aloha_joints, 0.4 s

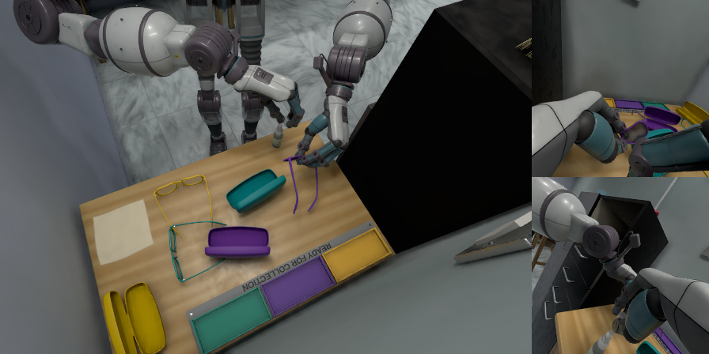R joints 31 31 -59 120 31 -44 6, 462 136 142, 18 33 -93, 44 82 37, 6, tips 21 42 152, 33 66 154, 8 71 154. L joints 1 38 -19 117 18 -38 75, 564 172 107, 30 -65 -70, -92 -38 -4, 0, tips 21 -47 152, 33 -64 155, 9 -65 154. Torso joints 562. Base. Camera 908 -6 743, -42 10 -90, 11 99 6
[0.025, 0.661, -0.334, 2.046, 0.309, -0.668, 1.313, 0.00, 0.021, -0.047, 0.152, 0.033, -0.064, 0.155, 0.009, -0.065, 0.154, 0.546, 0.540, -1.024, 2.088, 0.547, -0.761, 0.097, 0.05, 0.021, 0.042, 0.152, 0.033, 0.066, 0.154, 0.008, 0.071, 0.154, 0.562, 0.000, 0.000, 0.000]

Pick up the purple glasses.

[0.025, 0.661, -0.333, 2.046, 0.309, -0.668, 1.313, 0.00, 0.024, -0.072, 0.142, 0.030, -0.050, 0.149, 0.008, -0.054, 0.148, 0.544, 0.543, -1.031, 2.076, 0.552, -0.744, 0.084, 0.00, 0.022, 0.057, 0.148, 0.032, 0.062, 0.152, 0.008, 0.061, 0.149, 0.562, 0.000, 0.000, 0.000]
